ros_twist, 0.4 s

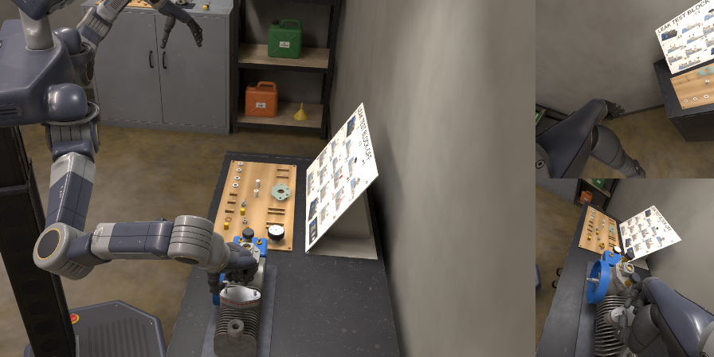R 341 -587 149, 0 1 -100, 80 60 0, 5, tips 18 32 107, 18 60 108, 7 44 67, -10 41 60, -21 41 54. L 422 297 359, 0 0 -100, -100 0 0, 96, tips 15 12 123, 21 -106 124, 4 -106 125, -13 -107 122, -28 -104 102. Base. Camera 155 -1294 887, 29 79 -55, 95 -32 4

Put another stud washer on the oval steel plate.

right_twist: {linear: {x: 0.003, y: 0.000, z: -0.019}, angular: {x: -0.06, y: -0.03, z: 0.00}}
right_gripper: {position: 0.001}
right_thumb: {thumb_x: 0.000, thumb_y: 0.000, thumb_z: 0.000}
right_index: {index_x: 0.000, index_y: 0.000, index_z: 0.000}
right_middle: {middle_x: 0.000, middle_y: 0.000, middle_z: 0.000}
right_ring: {ring_x: 0.000, ring_y: 0.000, ring_z: 0.000}
right_little: {little_x: 0.000, little_y: 0.000, little_z: 0.000}
left_twist: {linear: {x: 0.000, y: 0.000, z: 0.000}, angular: {x: 0.00, y: 0.00, z: 0.00}}
left_gripper: {position: 0.096}
left_thumb: {thumb_x: 0.000, thumb_y: 0.000, thumb_z: 0.000}
left_index: {index_x: 0.000, index_y: 0.000, index_z: 0.000}
left_middle: {middle_x: 0.000, middle_y: 0.000, middle_z: 0.000}
left_ring: {ring_x: 0.000, ring_y: 0.000, ring_z: 0.000}
left_little: {little_x: 0.000, little_y: 0.000, little_z: 0.000}
cmd_vel: {linear: {x: 0.000, y: 0.000}, angular: {z: 0.000}}
